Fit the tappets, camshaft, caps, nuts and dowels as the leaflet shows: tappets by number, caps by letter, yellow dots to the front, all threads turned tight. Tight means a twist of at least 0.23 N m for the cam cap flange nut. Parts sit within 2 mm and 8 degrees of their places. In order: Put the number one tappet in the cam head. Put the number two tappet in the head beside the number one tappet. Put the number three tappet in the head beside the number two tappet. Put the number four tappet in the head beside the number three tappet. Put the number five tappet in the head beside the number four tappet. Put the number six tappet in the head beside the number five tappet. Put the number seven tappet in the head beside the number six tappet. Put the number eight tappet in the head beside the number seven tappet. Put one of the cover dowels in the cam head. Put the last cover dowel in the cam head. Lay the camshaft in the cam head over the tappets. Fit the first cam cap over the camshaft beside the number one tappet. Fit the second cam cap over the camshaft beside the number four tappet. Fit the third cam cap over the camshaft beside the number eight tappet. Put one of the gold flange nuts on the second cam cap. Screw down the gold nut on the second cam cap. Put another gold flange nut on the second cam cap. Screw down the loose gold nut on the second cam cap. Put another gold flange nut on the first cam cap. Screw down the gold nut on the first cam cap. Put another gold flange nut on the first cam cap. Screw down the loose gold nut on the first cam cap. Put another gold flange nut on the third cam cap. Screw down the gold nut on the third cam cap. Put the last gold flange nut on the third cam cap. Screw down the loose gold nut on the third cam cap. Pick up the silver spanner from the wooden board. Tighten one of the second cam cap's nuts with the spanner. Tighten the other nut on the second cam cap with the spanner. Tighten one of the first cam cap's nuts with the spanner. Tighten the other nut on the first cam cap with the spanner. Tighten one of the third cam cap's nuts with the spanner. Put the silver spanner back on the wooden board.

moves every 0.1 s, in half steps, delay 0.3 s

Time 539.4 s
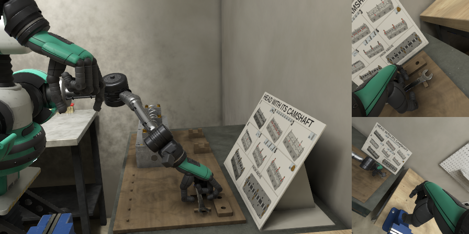C514 R456530396500600500600500507030t515516625i515578626m506544574r490540566l478539559e392543351 L512618460501600500400501493020t517476606i517427607m506457574r490459563l479462558e447547530

Li500500502r500500502l500499501
L501496502
L500484503r500501501
L498470501500500500500i500500501
L500456500499500496500i500502499e498472507
L499452498499500493500e498468504
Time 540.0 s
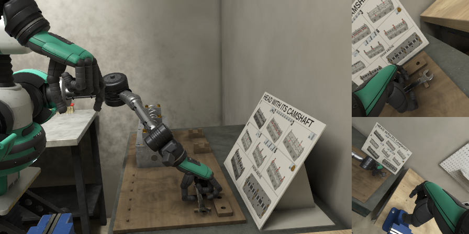C514 R456530396500600500600500507030t515516625i515578626m506544574r490540566l478539559e392543351 L513617460501600500400501493019t517476606i517427609m506457574r490459566l479461559e447546531

L497456500501500492500i500502499
L497466500501500494500
L500474500501500494500
L500486500
